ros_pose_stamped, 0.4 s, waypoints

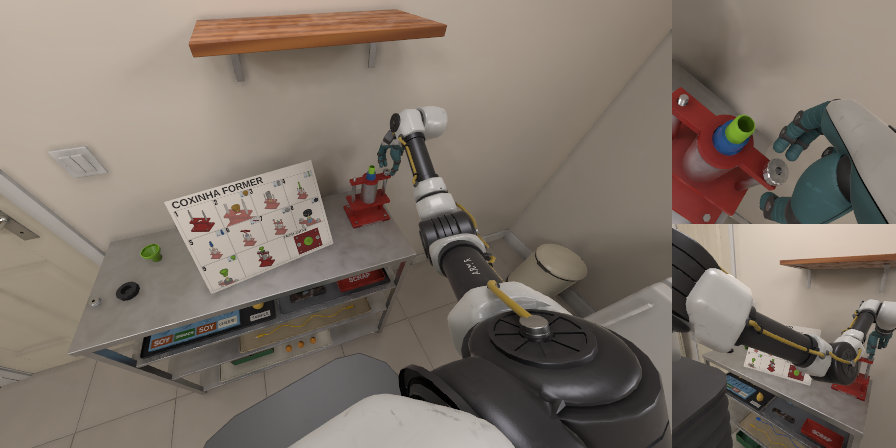R 594 -508 217, -1 1 -100, 100 -3 -1, 39, tips 15 20 124, 23 74 125, 6 74 125, -10 40 66, -21 39 60. Base. Head -27 48. Camera 63 -42 698, 59 -30 -75, -45 -89 0
pose: {position: {x: 0.5936, y: -0.5079, z: 0.2169}, orientation: {x: -0.719, y: -0.695, z: -0.002, w: 0.005}}
gripper: {position: 0.0387}
thumb: {thumb_x: 0.0147, thumb_y: 0.0202, thumb_z: 0.1242}
index: {index_x: 0.0232, index_y: 0.0739, index_z: 0.1252}
middle: {middle_x: 0.0063, middle_y: 0.0738, middle_z: 0.1248}
ring: {ring_x: -0.0097, ring_y: 0.0402, ring_z: 0.0661}
little: {little_x: -0.0215, little_y: 0.0389, little_z: 0.0599}
base: {forward: 0.0000, left: 0.0000, turn_left: 0.000}
head: {pan: -0.471, tilt: 0.838}

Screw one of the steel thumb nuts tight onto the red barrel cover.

pose: {position: {x: 0.6031, y: -0.5162, z: 0.2158}, orientation: {x: -0.684, y: -0.730, z: -0.001, w: 0.003}}
gripper: {position: 0.0391}
thumb: {thumb_x: 0.0149, thumb_y: 0.0199, thumb_z: 0.1243}
index: {index_x: 0.0231, index_y: 0.0740, index_z: 0.1252}
middle: {middle_x: 0.0063, middle_y: 0.0740, middle_z: 0.1249}
ring: {ring_x: -0.0097, ring_y: 0.0403, ring_z: 0.0667}
little: {little_x: -0.0213, little_y: 0.0389, little_z: 0.0600}
base: {forward: 0.0001, left: 0.0000, turn_left: 0.000}
